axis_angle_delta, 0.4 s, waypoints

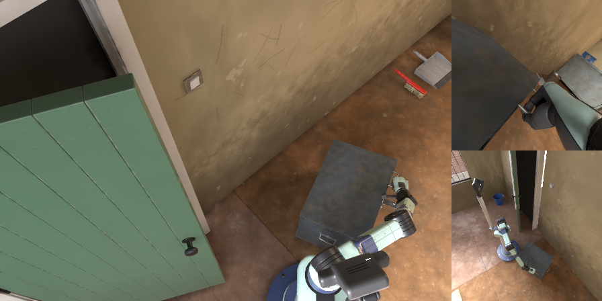R 609 -422 427, 26 0 -96, 96 -4 26, 0, tips 10 41 124, 17 48 125, 6 45 62, -10 42 56, -22 41 51. Camera -341 232 2598, 46 12 -88, 9 -99 -8

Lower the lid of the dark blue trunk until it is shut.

position: 0.1 0.0 -2.1; rotation: -0.21 0.17 -0.96 1.6; gripper: 0.0; thumb: 0.7 1.9 -0.7; index: 0.4 -1.8 -0.9; middle: 0.0 0.0 0.1; ring: 0.0 0.0 0.0; little: 0.0 0.0 0.0
